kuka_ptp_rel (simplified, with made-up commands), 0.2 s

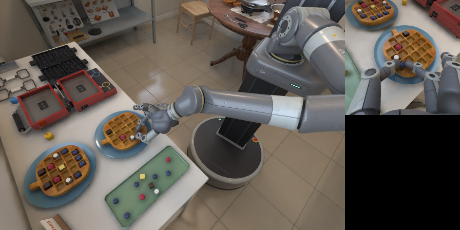R joints -38 86 -69 120 127 40 21, 593 -307 51, 43 -57 -70, -78 -63 3, 13, tips 0 -19 176, 30 104 172, 0 17 179, -30 103 172. Torso joints 827. Camera 823 -2 635, -51 -34 -79, -60 80 5

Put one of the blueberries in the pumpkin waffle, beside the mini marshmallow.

GRIP(17.7)
SET_thumb({thumb_x 0.0, thumb_y -1.2, thumb_z 0.1})
SET_index({index_x 0.0, index_y 2.1, index_z -1.6})
SET_middle({middle_x 0.0, middle_y 1.0, middle_z 0.1})
SET_ring({ring_x 0.0, ring_y 2.3, ring_z -1.4})
